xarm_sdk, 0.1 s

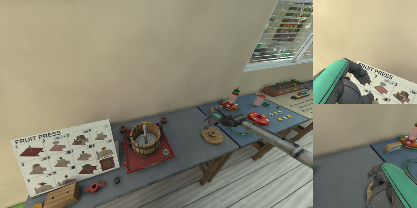R 564 -364 157, 20 47 -86, 87 -48 -6, 53, tips 15 0 125, 15 93 125, 7 43 74, -10 40 66, -21 39 60. L 286 523 350, 58 -49 -65, -64 -77 1, 28, tips 15 -25 124, 24 -68 126, 6 -68 125, -10 -40 66, -22 -39 59. Base. Camera 93 -6 676, 81 -5 -58, -6 -100 0
right.set_servo_cartesian([563.6, -364.5, 156.9, -175.9, -30.6, 59.1])
right.set_gripper_position(467)
right.move_thumb(15.0, 0.3, 124.5)
right.move_index(14.9, 92.9, 125.2)
right.move_middle(6.7, 43.2, 74.3)
right.move_ring(-9.8, 40.3, 65.8)
right.move_little(-21.0, 38.8, 59.7)
left.set_servo_cartesian([285.6, 522.9, 349.6, 179.1, -49.5, -38.9])
left.set_gripper_position(245)
left.move_thumb(15.0, -25.4, 124.3)
left.move_index(23.7, -68.2, 125.6)
left.move_middle(6.2, -67.8, 125.1)
left.move_ring(-10.0, -40.4, 66.3)
left.move_little(-21.6, -39.0, 59.4)
base.move(0.0, 0.0, 0.0)

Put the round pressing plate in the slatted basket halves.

right.set_servo_cartesian([563.1, -416.2, 132.0, -177.1, -26.0, 50.7])
right.set_gripper_position(464)
right.move_thumb(15.2, 0.7, 124.4)
right.move_index(15.0, 93.1, 125.2)
right.move_middle(6.6, 43.2, 74.4)
right.move_ring(-9.9, 40.4, 65.7)
right.move_little(-21.6, 38.7, 59.7)
left.set_servo_cartesian([285.8, 523.0, 349.5, 179.1, -49.5, -38.9])
left.set_gripper_position(249)
left.move_thumb(14.4, -24.8, 124.5)
left.move_index(23.7, -68.1, 125.6)
left.move_middle(5.5, -67.7, 124.8)
left.move_ring(-10.1, -40.3, 65.6)
left.move_little(-20.7, -39.1, 58.7)
base.move(0.0, -0.2, 0.0)
